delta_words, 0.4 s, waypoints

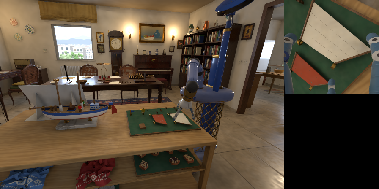R 299 427 877, -4 93 38, 13 38 -92, 142, tips 0 -82 146, 72 41 147, -71 41 147. Base. Camera 507, 1 31 95, 100 -2 0

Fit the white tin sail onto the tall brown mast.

R left 4 down 39 away 14i500500500m500500500 B500500500
